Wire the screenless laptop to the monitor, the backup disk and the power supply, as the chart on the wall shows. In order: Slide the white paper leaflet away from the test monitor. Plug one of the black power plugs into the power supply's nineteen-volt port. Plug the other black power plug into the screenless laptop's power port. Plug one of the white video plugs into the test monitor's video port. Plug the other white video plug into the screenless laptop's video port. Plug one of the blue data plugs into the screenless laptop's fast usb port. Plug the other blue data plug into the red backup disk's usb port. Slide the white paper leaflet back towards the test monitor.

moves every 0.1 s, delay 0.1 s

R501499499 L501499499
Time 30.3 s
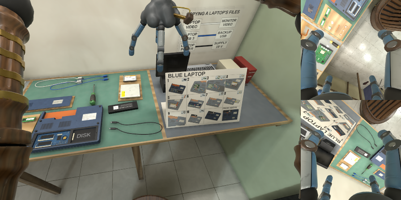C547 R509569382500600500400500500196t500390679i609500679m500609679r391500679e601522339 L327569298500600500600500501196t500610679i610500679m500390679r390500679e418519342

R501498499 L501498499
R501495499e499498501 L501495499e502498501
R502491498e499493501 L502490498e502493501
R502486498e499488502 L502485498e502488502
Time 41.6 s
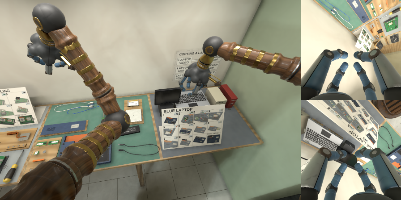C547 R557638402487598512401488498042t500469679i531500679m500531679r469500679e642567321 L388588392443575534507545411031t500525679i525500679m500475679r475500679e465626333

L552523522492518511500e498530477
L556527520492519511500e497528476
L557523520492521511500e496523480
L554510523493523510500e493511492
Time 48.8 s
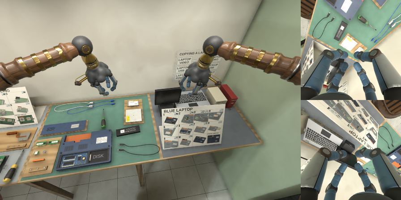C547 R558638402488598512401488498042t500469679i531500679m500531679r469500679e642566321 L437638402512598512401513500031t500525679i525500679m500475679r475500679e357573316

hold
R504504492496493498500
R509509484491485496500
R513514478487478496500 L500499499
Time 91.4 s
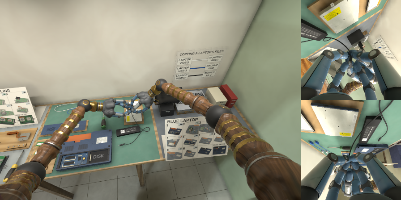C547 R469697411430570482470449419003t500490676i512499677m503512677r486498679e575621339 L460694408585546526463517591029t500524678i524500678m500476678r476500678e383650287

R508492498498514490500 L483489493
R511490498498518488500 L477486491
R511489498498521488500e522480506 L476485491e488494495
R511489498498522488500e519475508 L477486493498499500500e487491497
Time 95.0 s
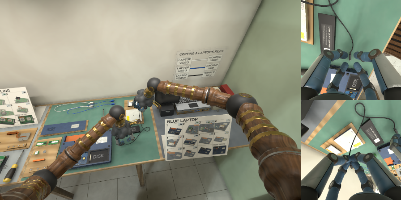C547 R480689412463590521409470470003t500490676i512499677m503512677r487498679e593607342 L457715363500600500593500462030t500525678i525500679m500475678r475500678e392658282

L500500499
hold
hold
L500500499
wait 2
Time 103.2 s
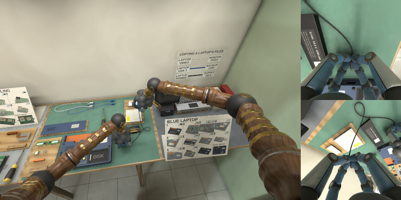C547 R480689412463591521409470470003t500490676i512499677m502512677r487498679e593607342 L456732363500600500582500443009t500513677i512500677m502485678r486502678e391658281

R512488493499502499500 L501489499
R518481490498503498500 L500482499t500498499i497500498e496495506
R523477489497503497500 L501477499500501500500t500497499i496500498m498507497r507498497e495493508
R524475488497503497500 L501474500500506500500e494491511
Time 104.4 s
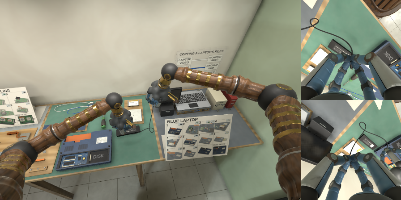C547 R507662399476596517404478485003t500490676i512499677m502512677r487498679e615591338 L459692371504600505504505400007t500513677i511500676m501486678r487502678e375634301

R524475488497503497500 L507448514504542500500m499502499r502498499e492456529
R524476487497504497500 L507449513504542500500e494456527
R524476487498504497500 L506449513505542501500e496457525
R524476487498503497500 L507449513505541501500e497458523
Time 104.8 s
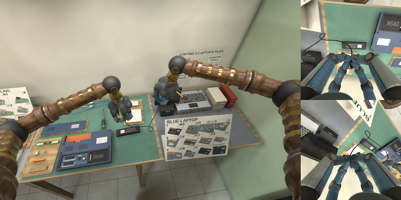C547 R518652394481597515402482491003t500490676i512499677m502512677r487498679e623584335 L462670377507599508443511419008t500513678i512500677m501486678r487501678e371615313

R524475488497503497500 L507449513505541501500t500500499e499458521
R524475488497504497500 L507449513506542502500
R523476488497503497500e512481493 L506451513506540502500
R520480490498502497500 L505459510505533502500t500499500
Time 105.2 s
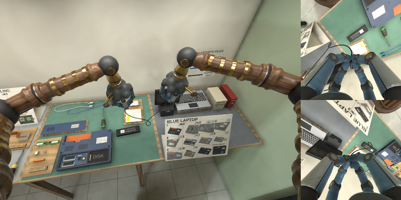C547 R528642389486598513401486497003t500490676i512499677m502512677r487498679e630576331 L465648383510599511406513470009t500514677i512500677m501486678r487501678e369596322

R514485492 L503469507504525502500t500498500i498500499m499505498r505499498
R507492495 L501483504503514501500t500496498i495500497m499507496r507499496
Lt500499500i499500500m499503499r503499499
hold
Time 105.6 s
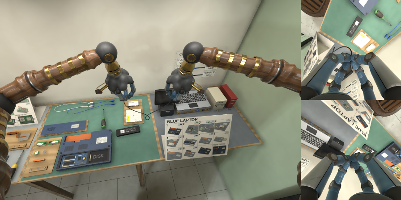C547 R534637387487598512401488498003t500490676i512499677m503512677r487498679e634571328 L466637387512599512401512501007t500513677i511500677m501486678r487502678e369586326

hold
Lm499503498r503498498
hold
hold
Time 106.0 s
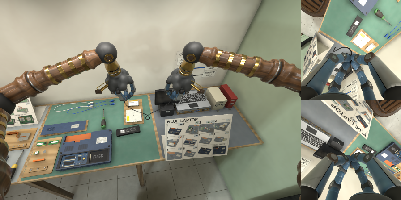C547 R534637387488599512401488498003t500490676i512499677m503512677r487498679e634571328 L466637386512598513401512500008t500513678i512500677m501485678r487502678e369587325

L500499498
hold
hold
hold
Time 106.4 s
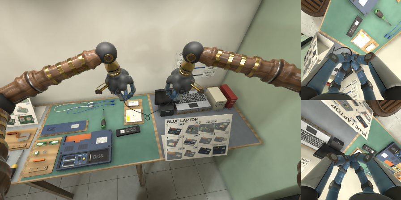C547 R534637387488599512401488498003t500490676i512499677m503512677r487498679e634571328 L466637386512598513401512500009t500513678i512500677m501485678r487501678e369587325

hold
B502499499
B504498499
L501499499 B505497499
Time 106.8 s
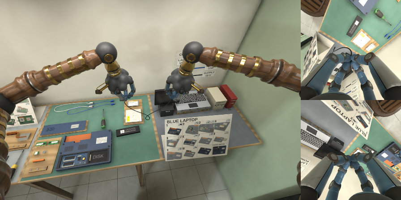C547 R534637387488599512401488498003t500490676i512499677m502512677r487498679e634571329 L466637387512598513401512500009t500513678i512500677m501485678r487501678e369587325

B505496498
B506495498
B508495498
B508495498
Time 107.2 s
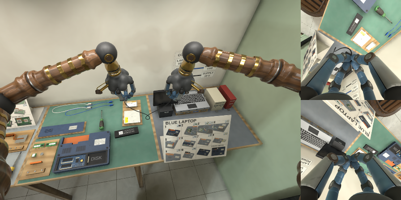C547 R534637387488599512401488498003t500490676i512499677m502512677r487498679e633571328 L466637386512598513401512500009t500513678i512500677m501485678r487501678e369587325

B508495497
B509495497
B509495497
B508495498
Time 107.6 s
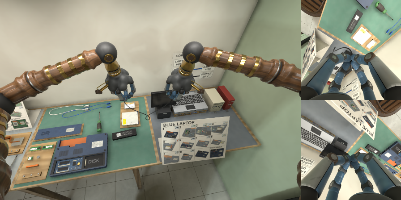C547 R534637387488599512401488498003t500490676i512499677m502512677r487498679e633571328 L466637386512598513401512500009t500513678i512500677m501485678r487501678e369587325

B508495498
B507495498
B506496498
B505497498
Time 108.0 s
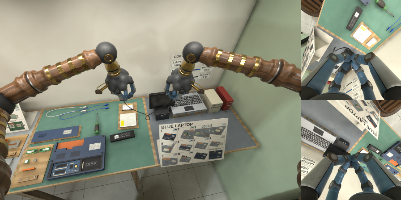C547 R534637387488599512401488498003t500490676i512499677m502512677r487498679e633571328 L466637386512598513401512500009t500513678i512500677m501485678r487501678e369587325

B504497499
B503498499
hold
hold
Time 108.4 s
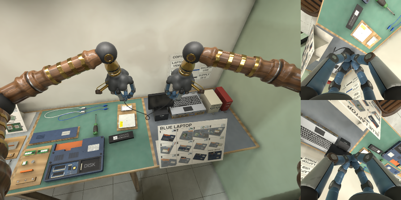C547 R533637387488598512401488498003t500490676i512499677m502512677r487498679e634571328 L466637386512598513401512500009t500513678i512500677m501485678r487501678e369587325

B501499500
B503498500
B504497499
B505497498
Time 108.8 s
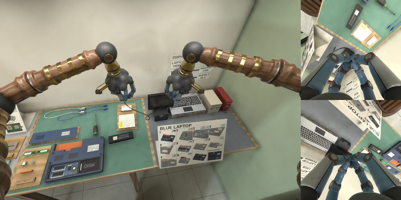C547 R534637387488598512401488498003t500490676i512499677m502512677r487498679e634571329 L466637386512598513401512500009t500513678i512500677m501485678r487501678e369587326

B507496498
B508495498
B508495498
B508495497
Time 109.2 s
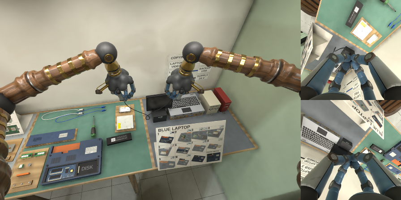C547 R534637387488599512401488498003t500490676i512499677m502512677r487498679e633571328 L466637386512598513401512500009t500513678i512500677m501485678r487501678e369587325

B508495497
B508494498
B508494498
B508495497
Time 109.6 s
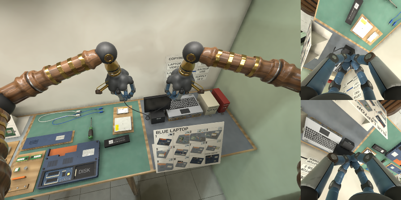C547 R534637387488599512401488498003t500490676i512499677m502512677r487498679e634571328 L466637386512598513401512500009t500513678i512500677m501485678r487501678e369587325

B507496497
B506496498
B505497499
B504498499
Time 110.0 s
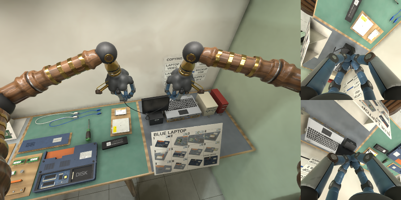C547 R534637387488599512401488498003t500490676i512499677m502512677r487498679e633571328 L466637386512598513401512500009t500513678i512500677m501485678r487501678e369587325

B503498499
hold
B504498499
B511493497
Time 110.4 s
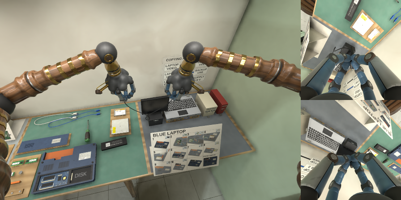C547 R534637387488599512401488498003t500490676i512499677m502512677r487498679e634571328 L466637386512598513401512500009t500513678i512500677m501485678r487501678e369587325

B521487494
B528482492
B533479490
B534478490
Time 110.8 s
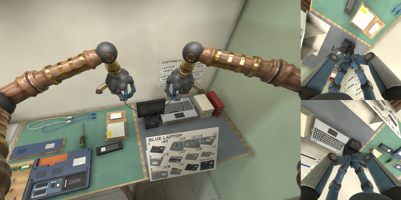C547 R534637388488599512401488499003t500490676i512499677m502512677r487498679e633572328 L467637387512598513401512500009t500513678i512500677m501485678r487501678e369587324

B531480490
B525484492
B517489495
hold
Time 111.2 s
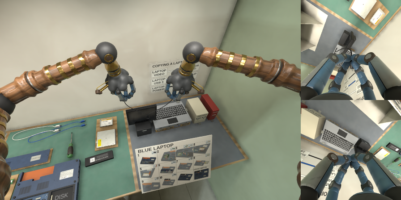C548 R533637386487598512401487498003t500490676i512499677m502512677r487498679e632571326 L466637385512599512401512500009t500513678i512500677m501485678r487501678e367586322

hold
hold
R499499499
hold
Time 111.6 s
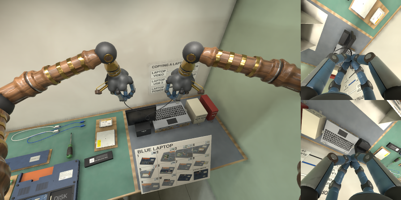C547 R534636387488598512401488498003t500490676i512499677m502512677r487498679e635571329 L466637386512598513401512500009t500513678i512500677m501485678r487501678e370587326

hold
hold
hold
hold
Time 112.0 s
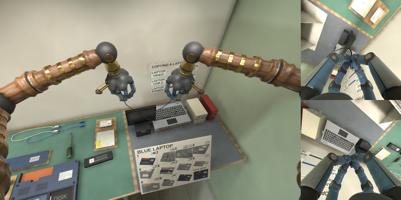C547 R534637387488599512401488498003t500490676i512499677m502512677r487498679e633571328 L466637386512599512401512500009t500513678i512500677m501485678r487501678e369587325

hold
hold
hold
hold
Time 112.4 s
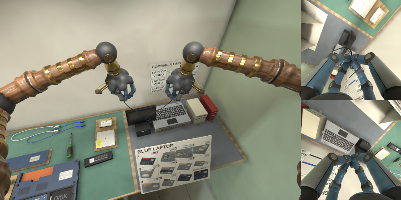C547 R534637387488598512401488498003t500490676i512499677m502512677r487498679e634571328 L466637386512598513401512500009t500513678i512500677m501485678r487501678e369587325

hold
hold
hold
hold
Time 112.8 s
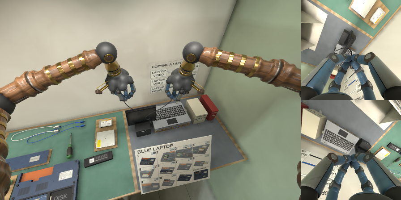C547 R534637387488599512401488498003t500490676i512499677m502512677r487498679e634571328 L466637386512598513401512500009t500513678i512500677m501485678r487501678e369587325

hold
hold
hold
hold
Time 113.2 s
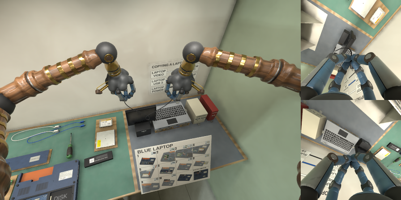C547 R534637387488599512401488498003t500490676i512499677m502512677r487498679e634571328 L466637386512598513401512500009t500513678i512500677m501485678r487501678e369587325

hold
hold
hold
hold
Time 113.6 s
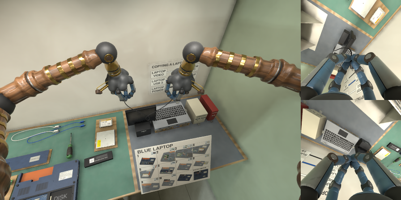C547 R534637387488599512401488498003t500490676i512499677m502512677r487498679e634571328 L466637386512598513401512500009t500513678i512500677m501485678r487501678e369587325

hold
hold
Re497506502
Re497518501
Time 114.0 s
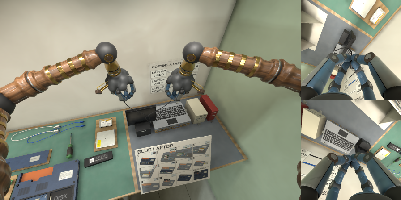C547 R534637387488599512401488498003t500490676i512498677m502512677r487498679e634571328 L466637386512598513401512500009t500513678i512500677m501485678r487501678e369587325

Re494531501
Re492535501
Re491533501
Re490531501
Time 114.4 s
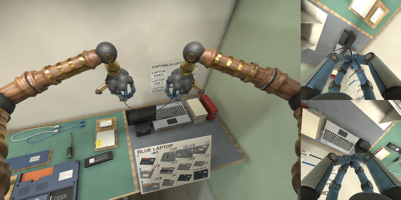C547 R534637387487598512401487498003t500490676i512499677m502512677r487498679e633582328 L466637386512598513401512500009t500513678i512500677m501485678r487501678e369587325

Re488530501
Re488530500
Re486530500
Re485529500
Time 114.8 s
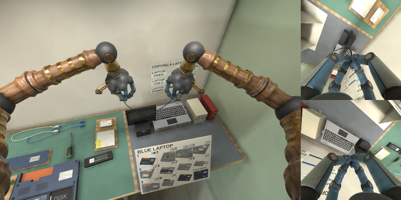C547 R534637387487598512401487498003t500490676i512499677m502512677r487498679e629596327 L466637386512598513401512500009t500513678i512500677m501485678r487501678e369586325

Re484527500
Re483527500
Re486521500
hold
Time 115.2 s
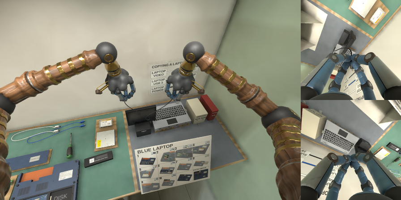C547 R534637387487598512401487498003t500490676i512499677m502512677r487498679e623608326 L466637386512598513401512500009t500513678i512500677m501485678r487501678e369587325

hold
hold
R511509499502503500500e514495492 L511510497501502499500
R523521500503505501500e530489482 L524523496502503497500
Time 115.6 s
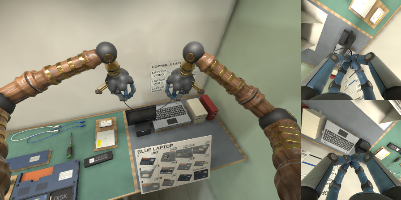C547 R534637387488598512401488499003t500490676i512499677m502512677r487498679e622611326 L467637386512598513401512501009t500513678i512500677m501485678r487501678e369587325

R537533500505508502500e537498469 L537535495503505496500
R546540501506510503500e533517458 L545542494503506495500
R549544501506511503500e527530451 L548546493504507494500
R548544500506511503500e520533450 L548546493505507494500
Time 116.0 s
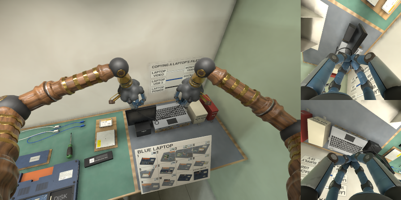C547 R550653389487597521402485511003t500490676i512499677m502512677r487498679e636612313 L483654385520597515402519509009t500513678i512500677m501485678r487501678e376597328

R546543500507510503500e516532448 L547546493505506494500
R545543501507510503500e512531448 L546547493505506494500
R546543501507511503500e507530449 L546547494505507494500
R546544501507511503500e502529451 L545545494505507494500
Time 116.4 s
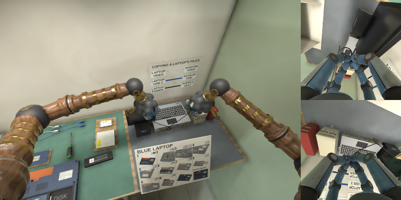C547 R570672390486594532405478524003t500490676i512499677m502512677r487498679e643626290 L504674383529594518405525520009t500513678i512500677m501485678r487501678e386611329

R546544501507511504500e498527453 L537537494504505495500
R546544501507510504500 L527528495504503496500
R546543501507510504500 L514515497
R545543501506510504500
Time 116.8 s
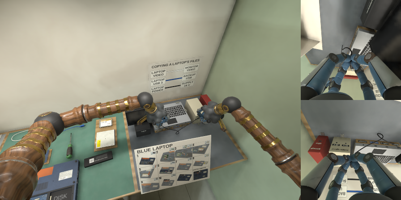C547 R591692392486589543412469536003t500490676i512499677m502512677r487498679e643637269 L519689381536591521409529528009t500513678i512500677m501485678r487501678e396622329

R541543500505509504500
R534542500504506503500
R520540500503503501500
R507537500
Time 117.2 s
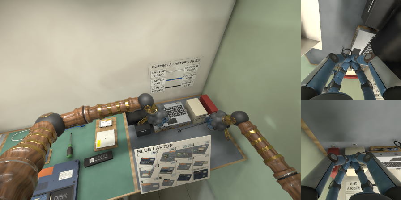C547 R607711393486585550418462542003t500490676i512499677m502512677r487498679e639646256 L520689382536591522409530528009t500513678i512500677m501485678r487501678e397623328

R499530499
R498521499
R499510499
Rt500502499i494501497m498494497r509502495 L499499499
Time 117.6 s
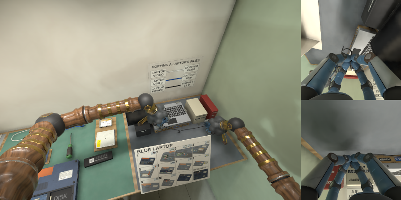C547 R608723393486585551418461542003t500490676i512499677m503512677r487498679e635650255 L520690382536591521409530528009t500513678i512500677m501485678r487501678e397623328

Rt500501500i496501498m497496498r507502496
Rt500499501i498501500m498499500r504502498
R499499499i498501499m498498499
Rr505502497
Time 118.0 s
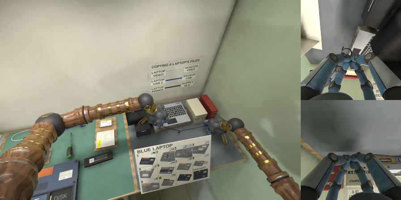C547 R608723393487585551418461543005t500489677i513499678m502513678r486498679e634650255 L520690382536591521409530528009t500513678i512500677m501485678r487501678e397623328

Rt500501500i496500498m498496498r507502497 L498499499
R498499500t500502499i495500497m498495497r508502496 L498499500
Rt500503499i493500497m498494497r509502496
Rt500504498i492500496m498493496r510502494
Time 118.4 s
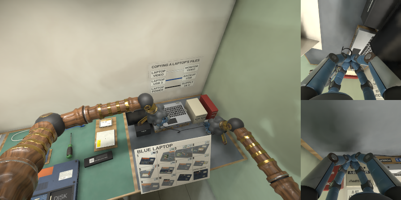C547 R608723393487585551418462543004t500489677i513500678m502513678r486498679e634650255 L519690382536591522409530528009t500513678i512500677m501485678r487501678e397623328

Ri492500496m498492496r511502494
Rt500498502i501500501m497500502r501502500
hold
Rt500498501m496500501
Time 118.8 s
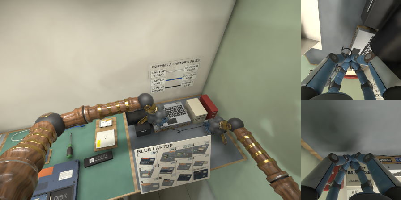C547 R608723393487585551418462543006t500489678i513500679m502514679r485498680e634650255 L520690382536591521409530528009t500513678i512500677m501485678r487501678e397623328

Ri499500500r503503498
Rr504503498
Rm497498499r505503497
hold
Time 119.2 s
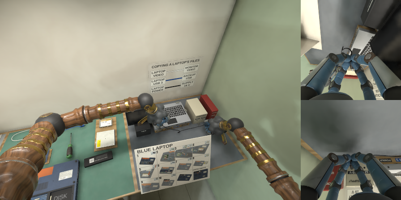C547 R608723393487585551418462543007t500487679i514500679m501514680r484499680e634650255 L520690382536591521409530528009t500513678i512500677m501485678r487501678e397623328

R498498499498501500500r506503497
R497498500494501499500m496497499r506503497
R497498500495501499500r507503496
R499498500m496497498
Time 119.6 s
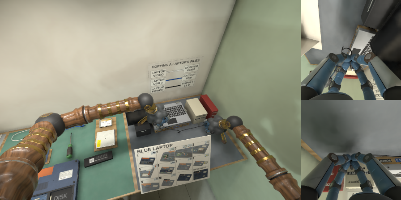C547 R607723394488588547418464545007t500487679i514500679m501514680r485500680e635649258 L520690382536591522409530528009t500513678i512500677m501485678r487501678e397623328

Rm496496498r508503496
hold
R499499498r508503496
Rm495496498r509503496
